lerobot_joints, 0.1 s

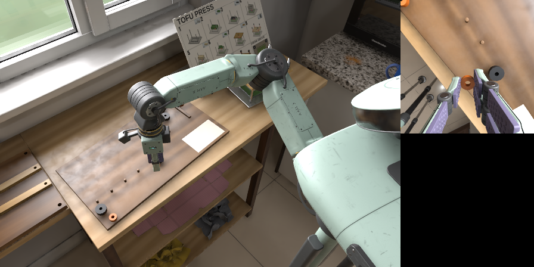R joints 4 115 -78 101 -63 95 27, 516 369 88, 0 1 -100, 96 -27 0, 19. Torso joints 586. Base. Camera -40 484 864, 59 -27 -76, -41 -91 1
{"j1.pos": 4.2, "j2.pos": 115.0, "j3.pos": -78.2, "j4.pos": 101.0, "j5.pos": -63.4, "j6.pos": 95.4, "j7.pos": 26.5, "grip.pos": 16, "t1.pos": 586.0, "forward.pos": 0.0, "left.pos": 0.0, "turn_left.pos": 0.0}

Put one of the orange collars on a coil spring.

{"j1.pos": 12.0, "j2.pos": 114.6, "j3.pos": -74.4, "j4.pos": 103.9, "j5.pos": -62.1, "j6.pos": 97.9, "j7.pos": 23.1, "grip.pos": 12, "t1.pos": 585.8, "forward.pos": 0.0, "left.pos": 0.2, "turn_left.pos": 0.0}
